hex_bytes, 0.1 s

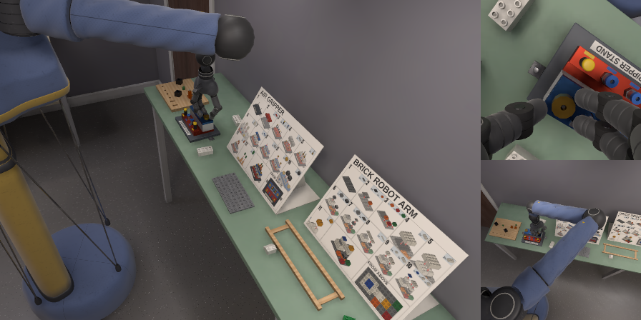R -114 897 1361, 0 100 0, -83 0 55, 27, tips 0 -26 176, 15 24 178, -15 24 178. Base. Camera 1004, 2 65 76, 100 -4 0

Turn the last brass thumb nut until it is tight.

7FC8037FC81780D5ABD2B800800800800800800800800800800800800
